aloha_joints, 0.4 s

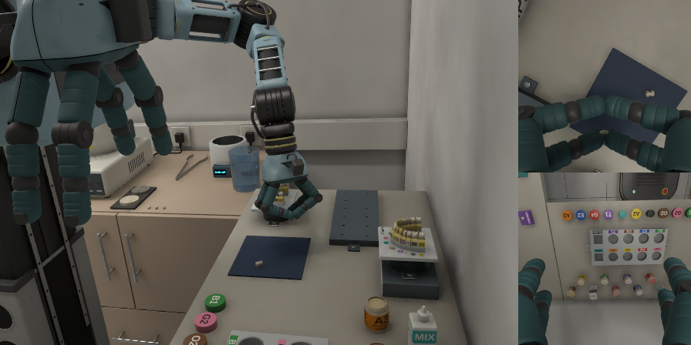R joints 20 106 -2 124 -67 96 123, 341 -360 375, 0 0 -100, 0 100 0, 112, tips 19 -66 131, 19 66 131, -19 66 131, -19 -66 131. L joints 80 48 -113 118 -116 54 -73, 390 119 82, 12 -20 -97, -87 -49 0, 0, tips 19 6 109, 19 -7 108, -19 -8 110, -19 8 110. Torso joints 832. Base. Camera 541 -655 489, -24 90 -36, 97 23 -8
[1.400, 0.845, -1.970, 2.060, -2.021, 0.948, -1.274, 0.00, 0.019, 0.006, 0.109, 0.019, -0.007, 0.108, -0.019, -0.008, 0.110, -0.019, 0.008, 0.110, 0.347, 1.854, -0.029, 2.169, -1.161, 1.680, 2.140, 1.00, 0.019, -0.066, 0.131, 0.019, 0.066, 0.131, -0.019, 0.066, 0.131, -0.019, -0.066, 0.131, 0.832, 0.000, 0.000, 0.000]

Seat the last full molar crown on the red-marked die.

[1.414, 1.091, -1.991, 2.177, -2.106, 0.968, -1.020, 0.00, 0.019, 0.005, 0.108, 0.019, -0.005, 0.107, -0.019, -0.005, 0.107, -0.019, 0.005, 0.107, 0.343, 1.857, -0.024, 2.168, -1.159, 1.680, 2.139, 1.00, 0.019, -0.066, 0.131, 0.019, 0.066, 0.131, -0.019, 0.066, 0.131, -0.019, -0.066, 0.131, 0.831, 0.000, 0.000, 0.000]
